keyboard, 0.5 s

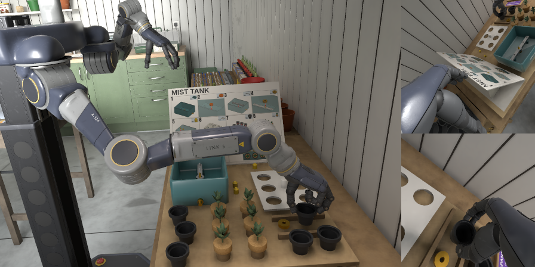R 235 486 683, 0 100 0, 100 0 2, 47, tips 15 16 124, 24 77 125, 7 77 125, -9 40 58, -21 41 52. L -167 198 1229, 0 100 0, -92 0 40, 96, tips 15 12 123, 21 -106 124, 4 -106 125, -13 -107 122, -28 -104 102. Base. Camera 560, -2 37 93, 100 6 0

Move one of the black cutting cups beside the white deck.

R> a65 r43 w62 q15 x15 ring -1 1 -1
